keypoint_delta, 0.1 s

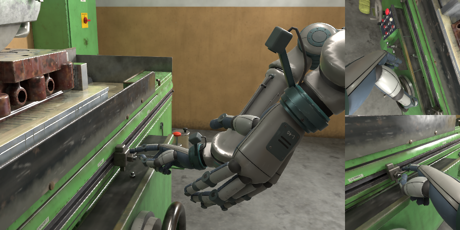R -72 382 774, -79 56 -25, -42 -18 89, 0, tips 33 78 94, 39 118 110, 5 29 74, -8 26 69, -19 29 64. L 49 193 444, -61 41 68, 35 -64 69, 93, tips 15 10 122, 21 -103 119, 4 -105 123, -13 -106 119, -28 -102 98. Camera 1155, 0 28 96, 100 -1 0

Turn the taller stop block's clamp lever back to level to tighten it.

R500510501503502497503504497t500500500i484488507m500500500r500500500l501500501 L498501501500500500500500500
